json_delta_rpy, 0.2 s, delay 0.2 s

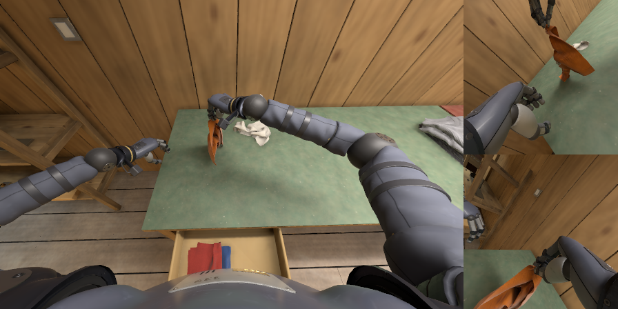R 620 77 1063, 32 34 -88, 61 64 47, 0, tips 14 40 125, 22 49 125, 5 50 125, -12 47 122, -27 49 109. L 524 293 933, 27 -15 -95, -84 45 -31, 37, tips 14 -21 124, 21 -72 126, 4 -73 125, -13 -72 122, -27 -75 109. Base. Head 0 52. Camera 125 0 1452, 62 0 -79, 0 -100 0

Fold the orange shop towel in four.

{"right": {"position": {"x": -7.8, "y": -10.2, "z": 31.5}, "rotation": {"roll": 2.8, "pitch": -2.6, "yaw": -0.1}}}
